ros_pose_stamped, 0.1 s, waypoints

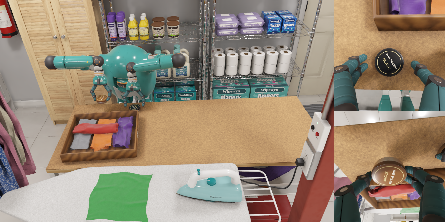R 428 -93 101, 34 1 -94, -4 100 -1, 66, tips 0 -44 146, 12 40 147, -12 40 147. L 413 109 46, 34 2 -94, 5 -100 0, 97, tips 0 57 146, 12 -57 147, -12 -57 147. Base. Camera 1962 496 1102, -81 -9 -58, -7 100 -5
right_pose: {position: {x: 0.4284, y: -0.0932, z: 0.1010}, orientation: {x: -0.021, y: 0.985, z: 0.000, w: 0.171}}
right_gripper: {position: 0.0663}
right_thumb: {thumb_x: 0.0000, thumb_y: -0.0437, thumb_z: 0.1456}
right_index: {index_x: 0.0115, index_y: 0.0400, index_z: 0.1467}
right_middle: {middle_x: -0.0115, middle_y: 0.0396, middle_z: 0.1468}
left_pose: {position: {x: 0.4133, y: 0.1085, z: 0.0460}, orientation: {x: -0.985, y: -0.024, z: -0.171, w: 0.004}}
left_gripper: {position: 0.0973}
left_thumb: {thumb_x: 0.0000, thumb_y: 0.0575, thumb_z: 0.1460}
left_index: {index_x: 0.0115, index_y: -0.0568, index_z: 0.1466}
left_middle: {middle_x: -0.0115, middle_y: -0.0570, middle_z: 0.1469}
base: {forward: 0.0000, left: 0.0000, turn_left: 0.000}

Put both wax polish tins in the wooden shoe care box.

right_pose: {position: {x: 0.4283, y: -0.0932, z: 0.1014}, orientation: {x: -0.021, y: 0.985, z: 0.000, w: 0.172}}
right_gripper: {position: 0.0525}
right_thumb: {thumb_x: 0.0000, thumb_y: -0.0326, thumb_z: 0.1447}
right_index: {index_x: 0.0115, index_y: 0.0350, index_z: 0.1464}
right_middle: {middle_x: -0.0115, middle_y: 0.0241, middle_z: 0.1447}
left_pose: {position: {x: 0.4134, y: 0.1082, z: 0.0288}, orientation: {x: -0.987, y: -0.026, z: -0.160, w: -0.006}}
left_gripper: {position: 0.0979}
left_thumb: {thumb_x: 0.0000, thumb_y: 0.0577, thumb_z: 0.1460}
left_index: {index_x: 0.0115, index_y: -0.0574, index_z: 0.1465}
left_middle: {middle_x: -0.0115, middle_y: -0.0574, middle_z: 0.1468}
base: {forward: 0.0001, left: -0.0002, turn_left: 0.000}
